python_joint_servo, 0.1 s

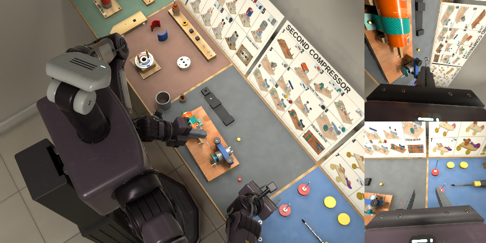R joints -6 89 -33 132 -14 -35 -89, 424 -274 147, 63 11 -77, 17 -98 0, 54. L joints 35 35 -117 126 80 -48 -62, 343 12 141, 79 -33 -53, 56 3 83, 1. Torso joints 832. Base. Camera 99 -461 1516, 14 37 -92, 87 -49 -7
right.servo_j([-0.099, 1.555, -0.581, 2.304, -0.244, -0.617, -1.555])
right.gripper.move(0.054)
left.servo_j([0.613, 0.614, -2.050, 2.196, 1.393, -0.835, -1.078])
left.gripper.move(0.001)
torso.move(0.832)
base.move(0.000, 0.000, 0.000)

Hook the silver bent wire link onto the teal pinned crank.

right.servo_j([-0.099, 1.558, -0.582, 2.306, -0.242, -0.617, -1.553])
left.servo_j([0.474, 0.563, -2.002, 2.111, 1.458, -0.687, -1.178])
left.gripper.move(0.000)
